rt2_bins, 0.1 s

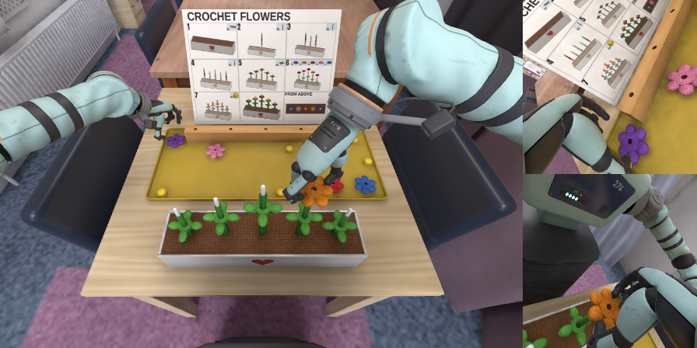R 386 -73 954, -8 -3 -100, -52 85 2, 25, tips 14 12 91, 14 62 92, 5 37 57. L 694 251 783, -1 0 -100, -92 40 1, 39, tips 12 -5 98, 13 -75 101, 5 -36 62. Base. Head 0 40. Camera 206 1 1253, 58 0 -81, 0 -100 0

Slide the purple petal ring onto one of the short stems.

0 128 128 123 128 128 128 184 128 128 128 128 128 128 128 128 128 128 128 121 127 128 127 151 127 128 129 128 129 128 128 128 126 128 128 128 128 128
